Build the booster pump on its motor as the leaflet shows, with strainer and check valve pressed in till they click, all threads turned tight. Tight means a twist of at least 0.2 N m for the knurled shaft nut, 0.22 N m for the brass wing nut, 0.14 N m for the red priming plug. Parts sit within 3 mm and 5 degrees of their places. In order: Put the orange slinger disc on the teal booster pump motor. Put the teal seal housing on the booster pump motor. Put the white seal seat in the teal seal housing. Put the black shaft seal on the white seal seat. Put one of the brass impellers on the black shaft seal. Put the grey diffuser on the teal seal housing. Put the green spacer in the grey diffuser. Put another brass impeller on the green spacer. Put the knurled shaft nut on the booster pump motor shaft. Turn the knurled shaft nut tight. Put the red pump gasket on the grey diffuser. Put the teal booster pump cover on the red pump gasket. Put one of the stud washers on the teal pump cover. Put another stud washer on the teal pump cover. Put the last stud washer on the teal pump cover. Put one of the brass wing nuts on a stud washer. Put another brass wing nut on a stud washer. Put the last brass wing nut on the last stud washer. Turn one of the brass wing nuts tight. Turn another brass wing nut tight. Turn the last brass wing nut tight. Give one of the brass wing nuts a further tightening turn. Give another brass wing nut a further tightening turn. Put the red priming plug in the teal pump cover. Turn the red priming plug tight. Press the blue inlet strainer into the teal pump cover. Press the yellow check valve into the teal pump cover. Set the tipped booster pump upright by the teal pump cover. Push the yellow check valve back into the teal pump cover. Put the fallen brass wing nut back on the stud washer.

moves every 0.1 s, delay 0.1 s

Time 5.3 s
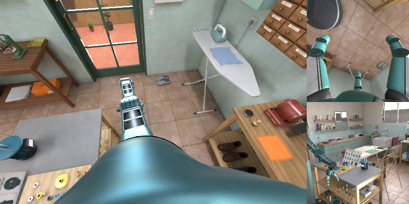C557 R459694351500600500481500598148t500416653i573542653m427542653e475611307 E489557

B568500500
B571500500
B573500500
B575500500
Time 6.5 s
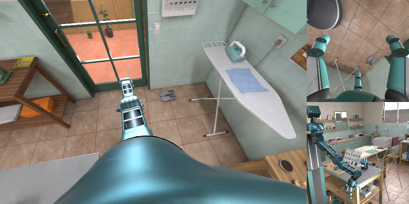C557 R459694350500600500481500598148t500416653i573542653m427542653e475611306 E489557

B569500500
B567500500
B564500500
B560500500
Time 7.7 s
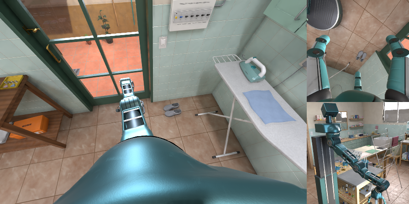C557 R459694350500600500481500598148t500416653i573542653m427542653e474611308 E489557

B519500500
B514500500
B508500500
B504500501
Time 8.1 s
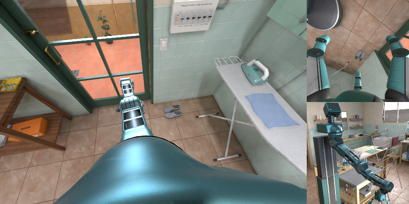C557 R459694350500600500481500598148t500416653i573542653m427542653e474611309 E489557

B503500504
B505500510
B509500517
B514500525
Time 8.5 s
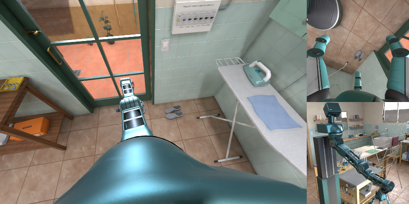C557 R458694351500600500481500598148t500416653i573542653m427542653e474611310 E489557

B519500531
B522500538
R499500501 B525501545
B529501551
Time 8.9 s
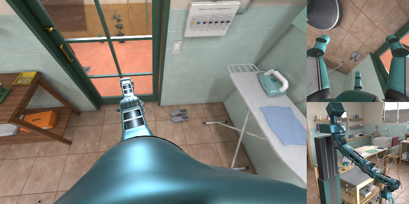C557 R459694350500600500481500598148t500416653i573542653m427542653e475611309 E489557

R498500499 B532501555
B535502560
B538502567
B541502570
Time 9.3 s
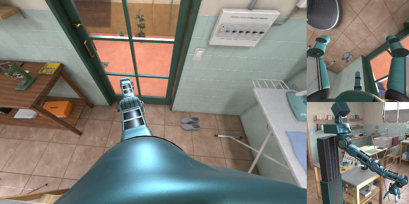C557 R458694350500600500481500598148t500416653i573542653m427542653e476611309 E489557

B543503574
R499500500 B545503579
B547504580
B548504583
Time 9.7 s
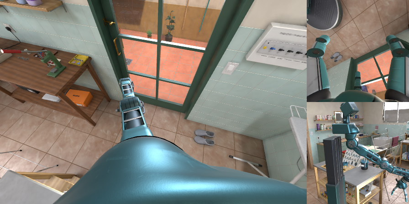C557 R458694350500600500481500598148t500416653i573542653m427542653e476611308 E489557

B549504584
B550504585
B551504586
B551504586
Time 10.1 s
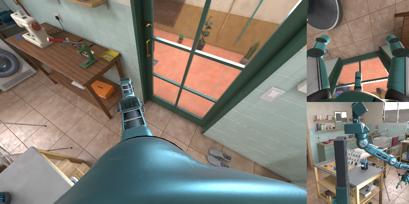C557 R458694350500600500481500598148t500416653i573542653m427542653e477611308 E489557

B550504586
B549504585
B549504583
B548504580
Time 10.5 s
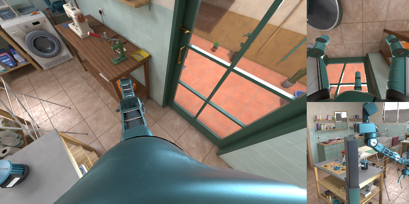C557 R458694350500600500481500598148t500416653i573542653m427542653e477611307 E489557

B546504578
B544504574
B542504571
B540503566
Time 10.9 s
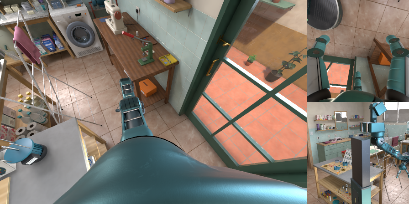C557 R458694350500600500481500598148t500416653i573542653m427542653e476611308 E489557

B537503561
B534503556
B531502552
B527502544
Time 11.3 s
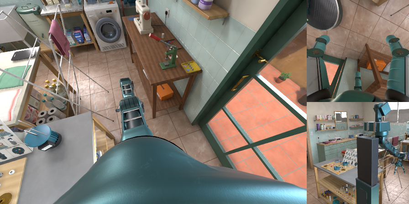C557 R458694350500600500481500598148t500416653i573542653m427542653e476611308 E489557

B524502540
R501499499 B520502535
B517501527
B513501520
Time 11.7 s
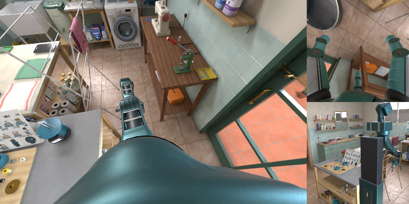C557 R458694350500600500481500598148t500416653i573542653m427542653e475611309 E489557

R501499500 B508501515
B504501509
hold
R501499499
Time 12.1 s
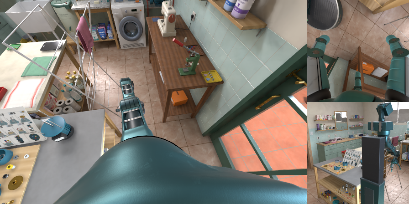C557 R459694350500600500481500598148t500416653i573542653m427542653e474611309 E489557

hold
hold
hold
hold
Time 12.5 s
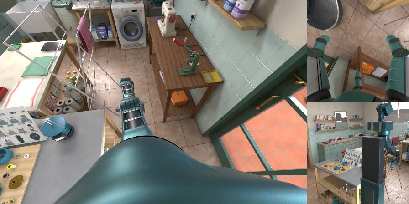C557 R459694351500600500481500598148t500416653i573542653m427542653e474612310 E489557

hold
hold
B501500500
B505500500
B514500501
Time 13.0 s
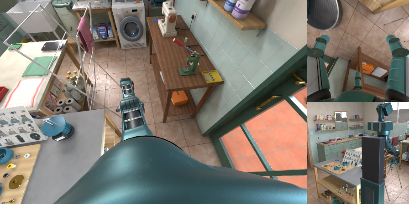C557 R459694351500600500481500598148t500416653i573542653m427542653e474612310 E489557

B525500500
B536500497
B545499496
B552499497
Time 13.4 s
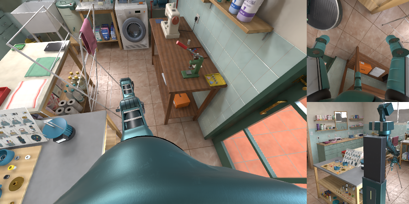C557 R459694351500600501481499598148t500416653i573542653m427542653e474612311 E489557

B558499499
B564499502
B567499503
B570499504
